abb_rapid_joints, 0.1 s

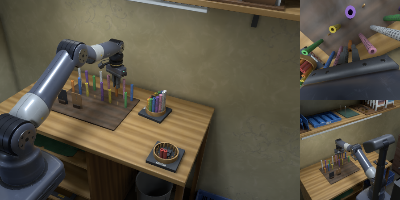R joints 2 70 30 0 80 17, 719 -21 79, 0 0 -100, 33 95 0, 13. Torso joints 484. Base. Camera -399 -630 831, 78 29 -55, 38 -93 5
MoveAbsJ [1.9,70.1,30.0,0.2,79.9,17.1], vmax, fine, tool0;
g_MoveTo 13.4;
Set_torso [484.0];
Set_base [0.0,0.0,0.0];

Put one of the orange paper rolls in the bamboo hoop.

MoveAbsJ [1.9,69.3,29.4,0.1,81.2,17.1], vmax, fine, tool0;
g_MoveTo 11.2;
Set_base [0.0,0.2,0.0];
